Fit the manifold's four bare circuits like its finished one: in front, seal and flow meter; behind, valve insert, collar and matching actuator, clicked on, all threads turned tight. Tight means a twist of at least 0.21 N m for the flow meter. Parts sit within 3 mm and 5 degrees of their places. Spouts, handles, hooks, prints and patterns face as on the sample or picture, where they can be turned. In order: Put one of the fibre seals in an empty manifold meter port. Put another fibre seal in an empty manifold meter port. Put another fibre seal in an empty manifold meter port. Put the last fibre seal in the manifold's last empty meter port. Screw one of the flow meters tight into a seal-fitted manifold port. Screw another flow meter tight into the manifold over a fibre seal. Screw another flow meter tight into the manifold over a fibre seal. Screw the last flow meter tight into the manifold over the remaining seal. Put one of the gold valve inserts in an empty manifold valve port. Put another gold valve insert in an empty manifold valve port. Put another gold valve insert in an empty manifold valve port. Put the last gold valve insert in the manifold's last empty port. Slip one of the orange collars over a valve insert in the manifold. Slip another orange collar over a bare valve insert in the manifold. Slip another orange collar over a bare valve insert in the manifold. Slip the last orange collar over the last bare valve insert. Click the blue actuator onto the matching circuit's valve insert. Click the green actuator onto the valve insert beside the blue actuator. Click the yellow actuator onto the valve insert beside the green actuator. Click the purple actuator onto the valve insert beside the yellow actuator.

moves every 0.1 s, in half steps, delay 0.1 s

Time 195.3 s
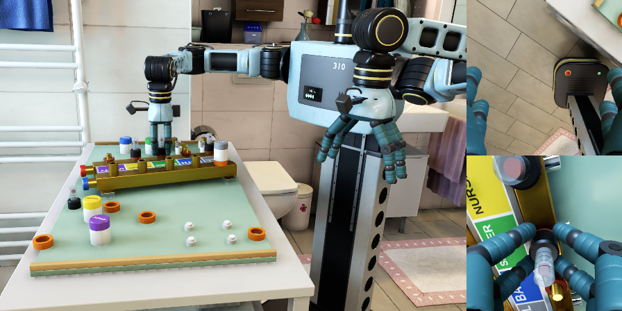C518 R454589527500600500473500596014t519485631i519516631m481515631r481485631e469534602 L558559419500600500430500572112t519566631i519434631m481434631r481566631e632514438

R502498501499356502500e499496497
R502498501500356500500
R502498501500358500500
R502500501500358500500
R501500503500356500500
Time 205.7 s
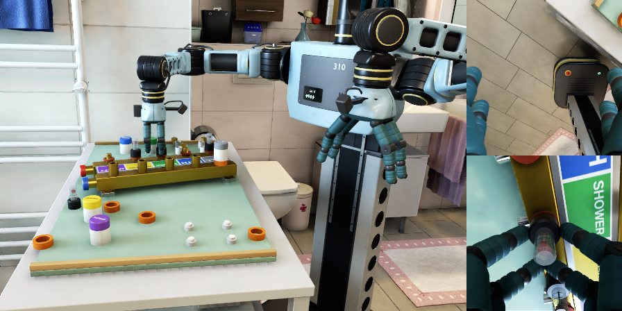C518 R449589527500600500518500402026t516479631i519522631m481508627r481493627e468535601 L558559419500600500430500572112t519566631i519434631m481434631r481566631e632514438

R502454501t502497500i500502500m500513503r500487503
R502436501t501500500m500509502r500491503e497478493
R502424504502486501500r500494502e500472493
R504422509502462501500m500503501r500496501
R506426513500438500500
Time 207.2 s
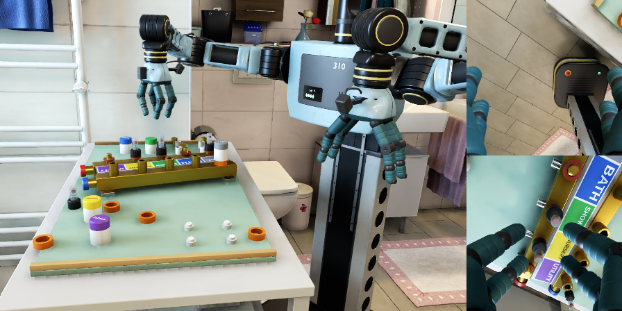C518 R451563530500600500570500429034t518475631i519525631m481525631r481476631e469527602 L558559419500600500430500572112t519566631i519434631m481434631r481566631e632514438

L480490542
L474488552
L474488552
L477490542
L486492527
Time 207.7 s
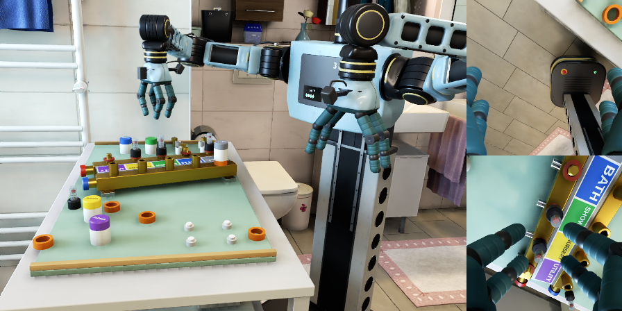C518 R451564530500600500570500429034t518475631i519525631m481525631r481476631e469527602 L554557428500600500430500572112t519566631i519434631m481434631r481566631e630512438

hold
hold
hold
hold
B500500498
B500501493
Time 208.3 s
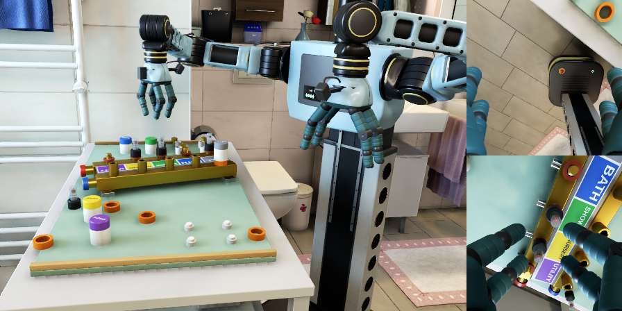C518 R451563530500600500570500429034t518475631i519525631m481525631r481476631e469527602 L552556430500600500430500572112t519566631i519434631m481434631r481566631e628511438

B500502486
B500503478
B500504470
B500505463
B500506457
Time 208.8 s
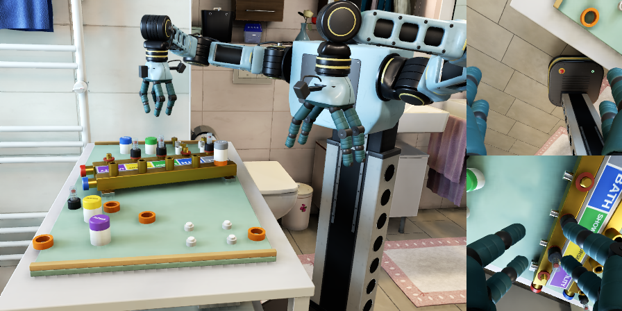C518 R450563540500600500564500424034t518475631i519525631m481525631r481476631e473527609 L543556432500600500436500577112t519566631i519434631m481434631r481566631e621511435

B500506451
B500507445
B501508439
B501509434
B500509429
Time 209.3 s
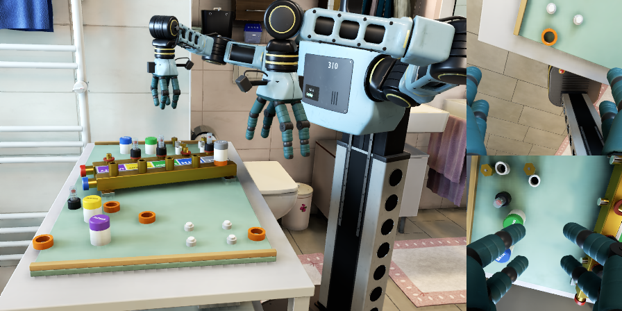C518 R452563566500600500547500412034t518475631i519525631m481525631r481476631e487527628 L521556441500600500453500589112t519566631i519434631m481434631r481566631e599511428

B500509426
B501510423
B501510420
B500511418
B500511418
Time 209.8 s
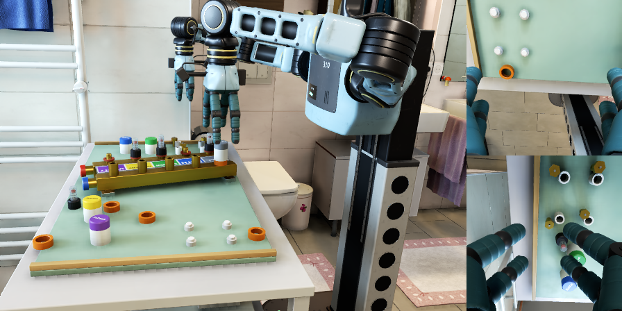C518 R464564601500600500520500402034t518475631i519525631m481525631r481476631e515527650 L494556462500600500481500598112t519566631i519434631m481434631r481566631e565511426

B501511417
B501510417
B500510418
B500510420
B501510423
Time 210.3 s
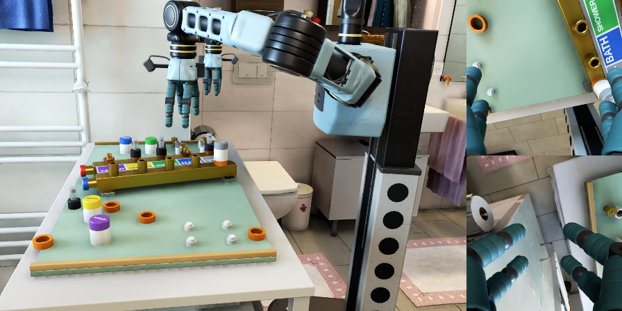C518 R487564634500600500488500401034t518475631i519525631m481525631r481476631e551527664 L472556492500600500513500599112t519566631i519434631m481434631r481566631e529511436

B501510426
B500510429
B500509434
B500508439
R503498499 B500507444
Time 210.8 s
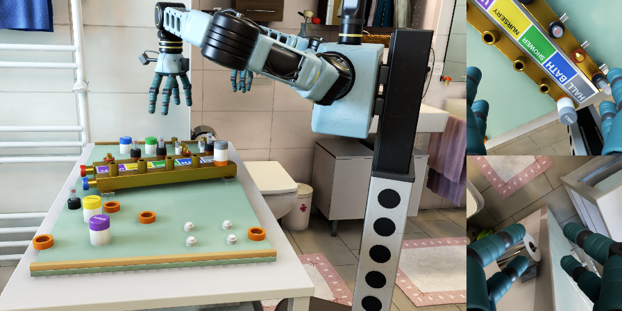C518 R514563654500600500462500407034t518475631i519525631m481525631r481476631e585527666 L462556521500600500539500592112t519566631i519434631m481434631r481566631e501511453

B500506450
B501505456
B501505463
B500504470
B499503477
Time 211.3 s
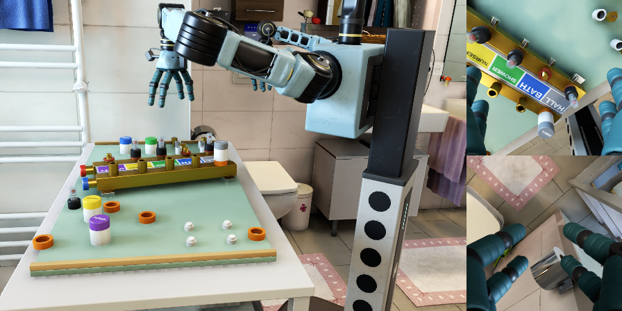C518 R534564663500600500447500415034t518475631i519525631m481525631r481476631e607527662 L460556541500600500554500584112t519566631i519434631m481434631r481566631e486511468

B500502485
B500501492
hold
hold
hold
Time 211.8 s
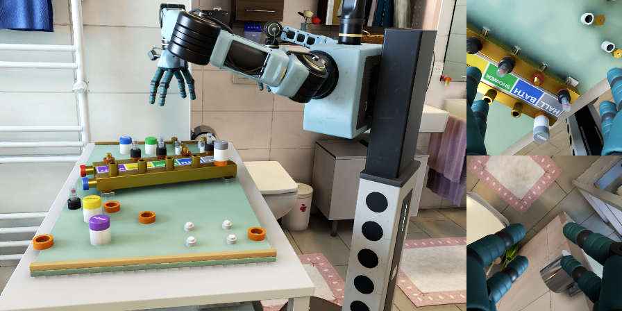C518 R539563665500600500443500418034t518475631i519525631m481525631r481476631e614527660 L460556546500600500557500582112t519566631i519434631m481434631r481566631e482511473

L500500496t500499500i500501500m500501500r500499500
L495502485500496500500t500488500i500512500m500512500r500488500
L485508467500490500500
L469516442499478502500t500489500i500511500m500511500r500489500
L454524417499466502500t500489500i500511500m500511500r500489500
L443530396500448500500t500489500i500511500m500511500r500489500
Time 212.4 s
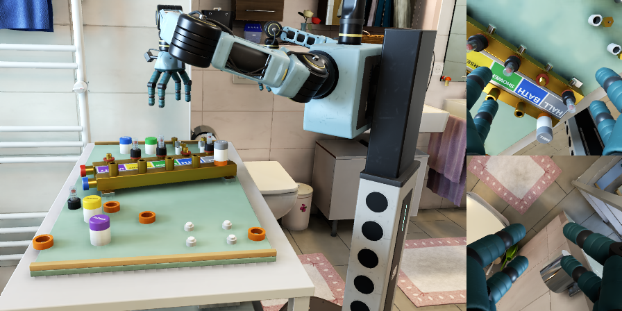C518 R539563665500600500444500417034t518475631i519525631m481525631r481476631e613527660 L457557541500600500553500585093t519554631i519445631m481445631r481555631e483513469

L438534386500432500500t500489500i500511500m500511500r500489500
L438536386500414500500t500489500i500511500m500511500r500489500
L440536390499404502500t500489500i500511500m500511500r500489500
L444532399499398502500t500489500i500511500m500511500r500489500
L449530406497396501500t500488500i500511500m500511500r500489500
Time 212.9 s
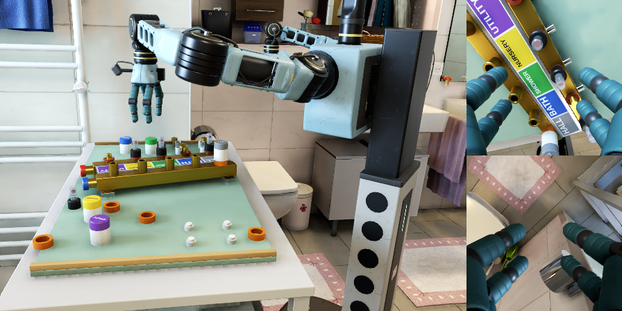C518 R539563664500600500444500417034t518475631i519525631m481525631r481476631e613527660 L445564519500600501506499600061t519538631i519460632m481460632r481540632e488521457

L454528414498394499500t500488500i500512500m500512500r500488500
L456528418499396502500t500489500i500512500m500512500r500488500
L456528418499396502500t500494499i500506499m500506499r500493499e515506483
L454530417499398502500t500497499i500506499m500506499r500494499e511508486
L451532410499398502500t500496499i500506499m500506499r500495499e508506491
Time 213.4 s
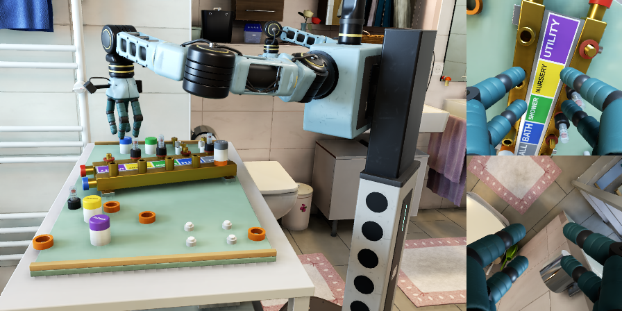C518 R539563664500600500443500417034t518475631i519525631m481525631r481476631e613527660 L434571501500600500436500577030t519521631i519475632m481475632r481525632e491526451

L448538404499400502500t500490497i500515496m500515496r500485496
L443542396499406502500t500497499i500506498m500506498r500494498
L441548392499414502500t500503501i500499501m500499501r500501501
L443552396499430502500
L450554407499448502500
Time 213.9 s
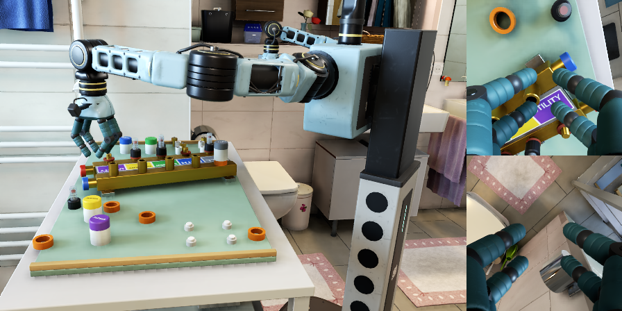C518 R539563664500600500443500417034t518475631i519525631m481525631r481476631e613527660 L422579481500600501401500517015t519516630i519485629m481485629r481516629e492527449

L464550432499464502500
L476542455499478502500
L487526478499488502500
L496512491
hold
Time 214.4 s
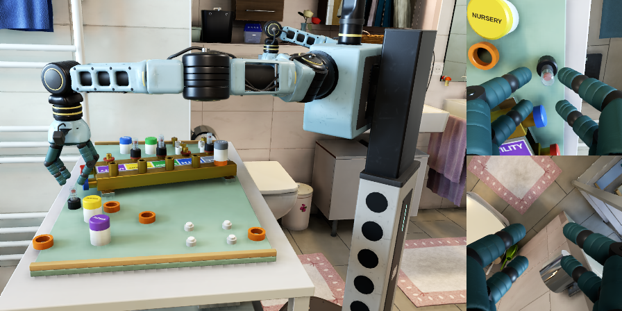C518 R539563664500600500444500417034t518475631i519525631m481525631r481476631e613527660 L414589467500600501401500489023t519520631i519481631m481481631r481520631e490528452

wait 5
L503498502
hold
hold
hold
L500504500500480500500
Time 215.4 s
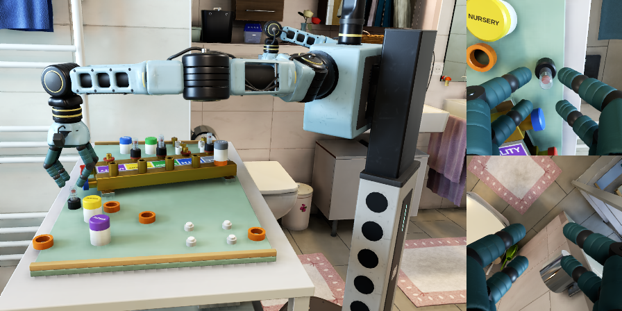C518 R539563664500600500444500417034t518475631i519525631m481525631r481476631e613527660 L414590467500600500401500489023t519520631i519480631m481481631r481520631e490528452

L498514499498464499500
L499534497498466499500
L501550498
L503554499
L503548499
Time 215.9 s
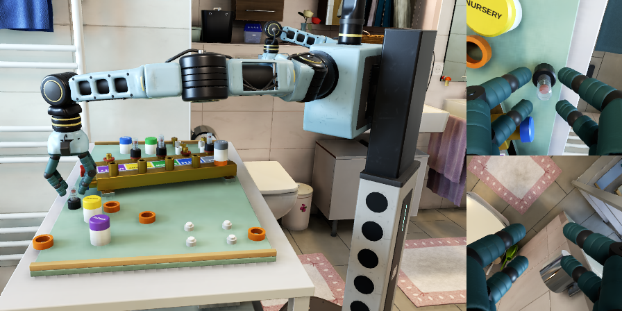C518 R539563664500600500444500417034t518475631i519525631m481525631r481476631e613527660 L414596467501600500404501472023t519520631i519480631m481480631r481520631e489529454

L503538499
L503528499
L503518502
hold
hold
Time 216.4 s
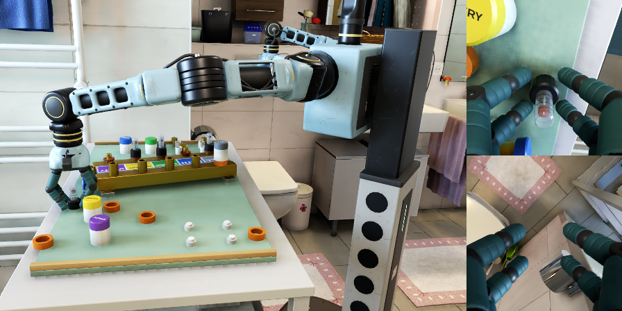C518 R539563664500600500443500417034t518475631i519525631m481525631r481476631e613527660 L414603467501600500404500472023t519520631i519480631m481480631r481520631e488531455

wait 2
L501496498t500495500i500505500m500505500r500495500
hold
Lt500495500i500506500m500506500r500495500
Lt500495500i500506500m500506500r500495500
Lt500495500i500505500m500505500r500495500
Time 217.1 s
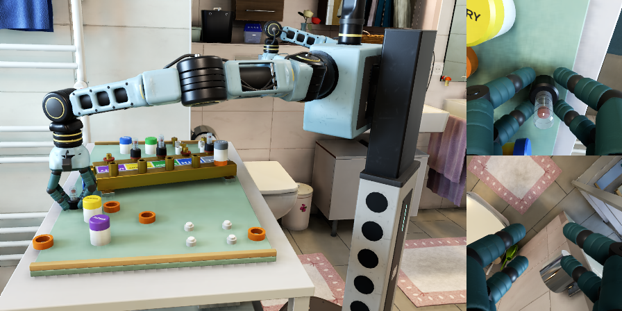C518 R539563664500600500443500417034t518475631i519525631m481525631r481476631e613527660 L414603467500600500404500472014t519515631i519485631m481485631r481516631e488531455

Lt500495500i500506500m500506500r500495500
Lt500495500i500506500m500506500r500495500
L503496499t500495500i500506500m500506500r500495500
L502484501502496501500t500498499i500504498m500504498r500496498
L502468504502490501500t500494496i500511494m500511494r500488494
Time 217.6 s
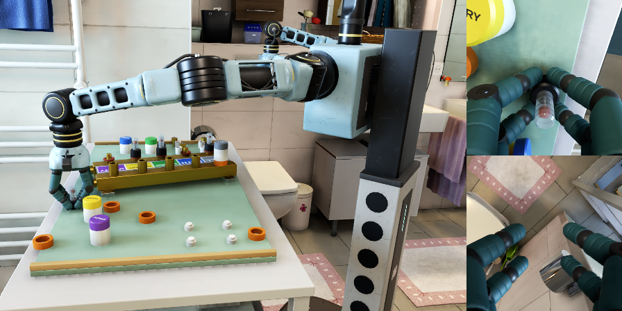C518 R539563664500600500444500417034t518475631i519525631m481525631r481476631e613527660 L414603467500600500404500472002t519509632i519491632m481491632r481511632e488531455

L505444515499476502500t500490494i500517490m500517490r500482490
L509424528500462500500t500489495i500517491m500517491r500482491
L511416548500440500500i500516491
L512420565500422500500e498474508
L514436574500410500500t499499502i500501502m500501502r500499502
